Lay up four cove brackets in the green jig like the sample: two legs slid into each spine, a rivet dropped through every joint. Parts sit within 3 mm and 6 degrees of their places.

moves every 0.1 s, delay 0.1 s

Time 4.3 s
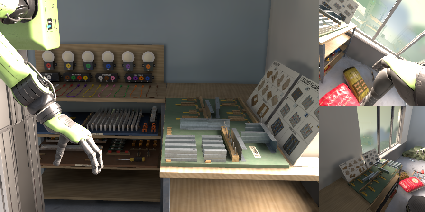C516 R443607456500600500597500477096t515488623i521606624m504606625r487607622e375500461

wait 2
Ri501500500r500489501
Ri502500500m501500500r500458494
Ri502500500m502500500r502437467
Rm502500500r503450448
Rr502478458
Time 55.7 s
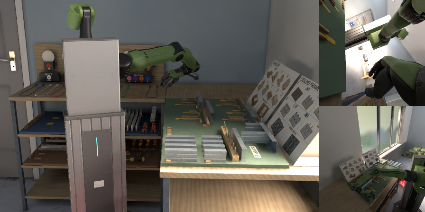C516 R511628773437576515439464429034t515522624i524571625m506571625r490541566e521570731

B504500445
B505500437
R501499499500501500500 B506500430
B507500426
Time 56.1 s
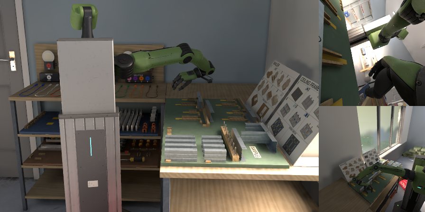C516 R529628757440576526428464441034t515522624i524571625m506571625r490541566e532570715

B507500423
R499500500 B507500421
B507500421
B507500423
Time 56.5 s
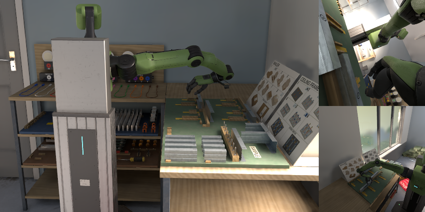C516 R549628730448576540416463460034t515522624i524571625m506571625r490541566e542570690

B507500426
B507500432
B506500439
B505500447
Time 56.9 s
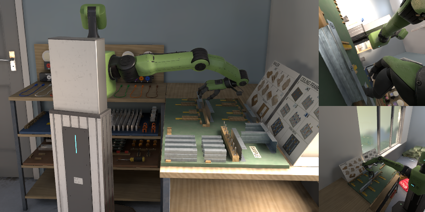C516 R562628703458576550409463479034t515522624i524571625m506571625r490541566e546570664

B504500456
R499500501 B503500467
B502500478
B501500490
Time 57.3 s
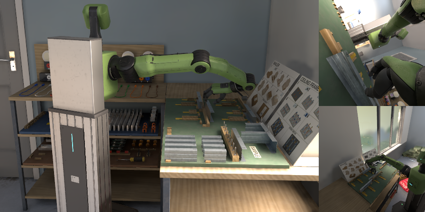C516 R566628687464576554407463490034t515522624i524571625m506571625r490541566e546570648

R499499502500499500500
hold
hold
hold
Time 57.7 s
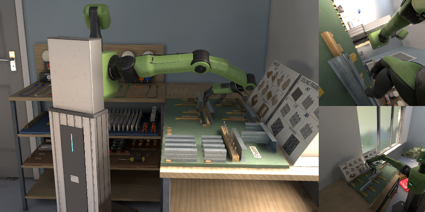C516 R566628685465576555407464490034t515522624i524571625m506571625r490541566e545570646

hold
hold
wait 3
R500501502497498499500
R499504503494495498500
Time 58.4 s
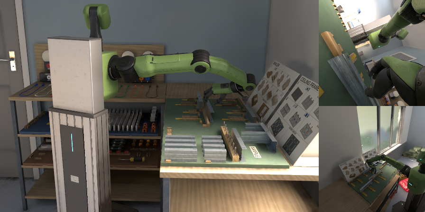C516 R566628686464576554407464490034t515522624i524571625m506571625r490541566e545570646

R498510505493493498500
R498514505493493497500
R499515504495496497500
R500513501
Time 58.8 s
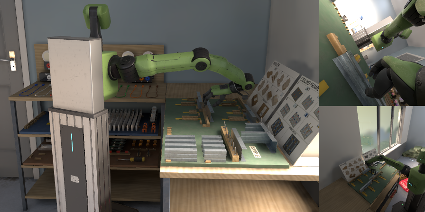C516 R566633687463582543407466485034t515522624i524571625m506571625r490541566e546569654

R500511499499500498500
R500508499
R500505501500500499500
hold
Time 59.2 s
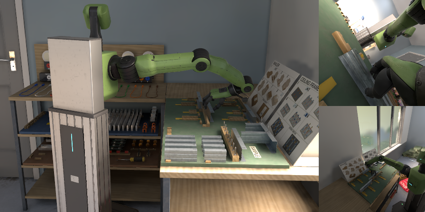C516 R566637687464584542407468485034t515522624i524571625m506571625r490541566e547570656

hold
hold
R499500501t500505500i500495500m500495500
R497500501500500501500
R497500500i500495500m500495500
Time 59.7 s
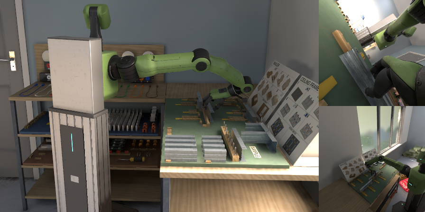C516 R565637687465584542406468485029t515524624i524568626m506568625r490541566e547570656

R497501500500500501500t500504500i500494500m500495500
R497501500500500501500t500504500i500495500m500495500
R497501500t500504500i500494500m500495500
R497501500500500501500t500504500i500494500m500495500
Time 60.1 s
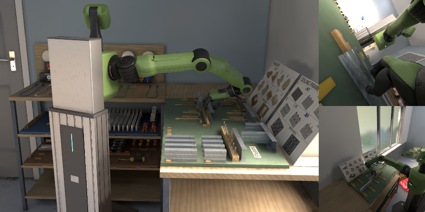C516 R564638687463583542407466485019t515529624i524562626m506563625r490541566e547570656

R497501500t500504500i500494500m500495500
R498500500t500504500i500494500m500495500
Rt500504500i500494500m500495500
Rt500504500i500495500m500495500
